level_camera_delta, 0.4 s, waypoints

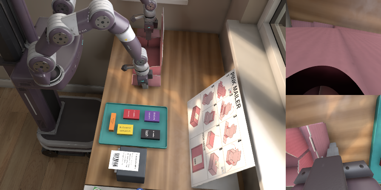R 48 1011 817, 15 99 5, -4 5 -100, 0. L 66 954 1127, 2 100 0, -6 0 -100, 0. Base. Camera 1766, 3 80 60, 100 -4 0

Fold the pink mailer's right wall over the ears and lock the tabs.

R500478505520501500501 L499509501500500501500 B500500500
